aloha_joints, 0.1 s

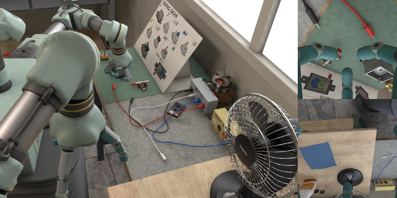R joints 167 54 -116 109 -97 149 105, 258 -300 397, -1 0 -100, 34 94 0, 142, tips 0 -82 147, 71 41 147, -71 41 147. L joints 91 77 -81 130 128 -126 91, 372 402 86, 13 17 -98, -99 11 -11, 33, tips 0 24 133, 21 -12 133, -21 -12 132. Torso joints 302. Camera 314 -678 881, 13 75 -65, 99 -11 7
[1.580, 1.337, -1.415, 2.271, 2.240, -2.194, 1.582, 0.23, 0.000, 0.024, 0.133, 0.021, -0.012, 0.133, -0.021, -0.012, 0.132, 2.920, 0.941, -2.022, 1.905, -1.689, 2.601, 1.840, 1.00, 0.000, -0.082, 0.147, 0.071, 0.041, 0.147, -0.071, 0.041, 0.147, 0.302]

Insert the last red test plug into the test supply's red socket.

[1.483, 1.417, -1.442, 2.240, 2.195, -2.080, 1.551, 0.23, 0.000, 0.025, 0.133, 0.021, -0.012, 0.132, -0.021, -0.013, 0.132, 2.919, 0.941, -2.022, 1.904, -1.689, 2.601, 1.840, 1.00, 0.000, -0.082, 0.147, 0.071, 0.041, 0.147, -0.071, 0.041, 0.147, 0.302]
